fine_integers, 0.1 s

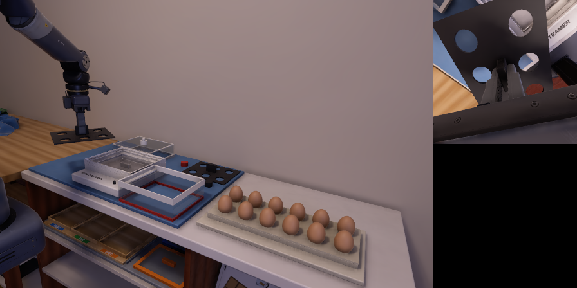R 455 161 169, 1 0 -100, -46 -89 0, 11. Base. Camera -143 -667 426, 85 44 -29, 47 -88 6
45526,16136,16863,-30535,7384,-120,1137,0,0,0

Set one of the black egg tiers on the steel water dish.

46309,13338,15914,-29278,11441,-116,26,2,2,1
